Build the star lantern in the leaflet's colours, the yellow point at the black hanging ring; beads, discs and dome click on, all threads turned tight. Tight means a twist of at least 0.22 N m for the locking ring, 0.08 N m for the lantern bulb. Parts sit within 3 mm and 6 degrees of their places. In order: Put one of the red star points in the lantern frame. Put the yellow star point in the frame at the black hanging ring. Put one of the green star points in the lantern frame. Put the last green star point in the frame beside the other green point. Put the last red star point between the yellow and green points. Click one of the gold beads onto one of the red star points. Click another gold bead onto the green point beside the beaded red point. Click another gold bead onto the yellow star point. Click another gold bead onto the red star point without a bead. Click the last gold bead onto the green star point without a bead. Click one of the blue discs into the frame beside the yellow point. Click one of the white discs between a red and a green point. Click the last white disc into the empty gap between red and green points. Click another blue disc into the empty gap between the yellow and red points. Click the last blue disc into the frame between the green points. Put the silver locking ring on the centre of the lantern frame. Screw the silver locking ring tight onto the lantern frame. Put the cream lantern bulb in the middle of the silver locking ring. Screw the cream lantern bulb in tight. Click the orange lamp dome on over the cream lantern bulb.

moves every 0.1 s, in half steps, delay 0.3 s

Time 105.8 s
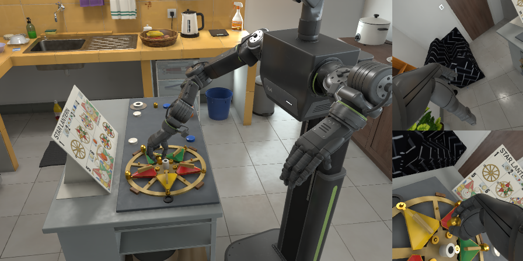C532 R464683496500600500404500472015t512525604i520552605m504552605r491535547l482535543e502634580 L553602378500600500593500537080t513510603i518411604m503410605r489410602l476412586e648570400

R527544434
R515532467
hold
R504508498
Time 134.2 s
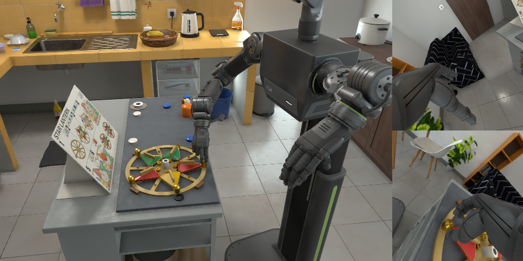C532 R506691512500600500494500400037t512515604i520563605m505565605r492534555l482533549e531642605 L553602378500600500593500537080t513510603i518411604m503410605r489410602l476412586e648570400

R499472504
R501478503
R501486503500502500500
hold
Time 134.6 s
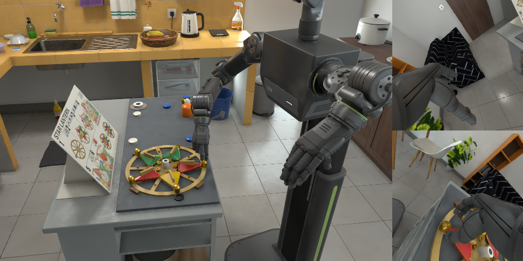C532 R506688512500600500494500400039t512513604i520565605m505565605r492534555l482533550e530640606 L553602378500600500593500537080t513510603i518411604m503410605r489410602l476412586e648570400

hold
hold
hold
Re509510497
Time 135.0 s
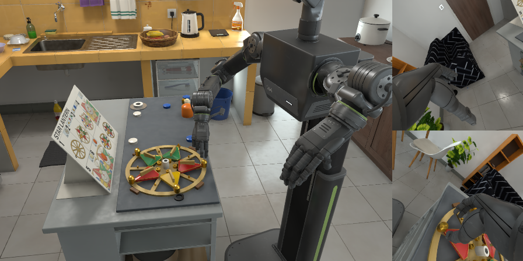C532 R506685513500600500494500400039t512513604i520565605m505564605r492534555l482533550e529639606 L553602378500600500593500537080t513510603i518411604m503410605r489410602l476412586e648570400

R502500501e529530488
Re548550479
Re561562469
Re561560466
hold
